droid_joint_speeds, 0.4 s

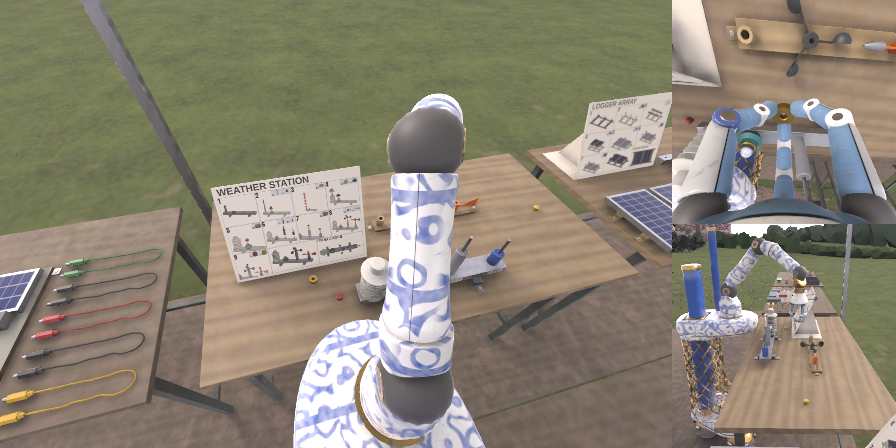R joints 9 34 -29 90 19 60 73, 498 -245 176, 0 0 -100, -44 -90 0, 19, tips 0 -17 146, 15 9 146, -16 9 147. Torso joints 587. Base. Head -14 50. Camera 15 132 757, 62 -16 -77, -25 -97 0

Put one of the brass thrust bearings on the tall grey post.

[0.04, -0.46, -0.23, 0.40, -0.17, 0.03, 0.03, 0.97, 0.000, 0.000, 0.000, 0.000, 0.003, 0.000, 0.000, -0.003, -0.002, 0.000, 0.000, 0.000, 0.000, 0.00, 0.00]
